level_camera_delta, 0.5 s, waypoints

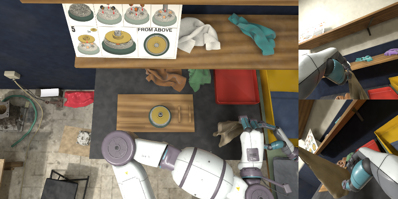R 518 1043 93, -97 25 5, 5 0 100, 52, tips 21 22 153, 30 95 154, 6 95 154. L 356 767 111, 18 71 68, 20 65 -73, 0, tips 21 -53 151, 30 -68 154, 6 -67 152. Base. Camera 1209, 0 97 26, 100 0 0

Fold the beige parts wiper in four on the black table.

R501502492501518504497t500501500i500498500m500498500 L504500515500490503500t502488495i499510496m500502499 B500500500
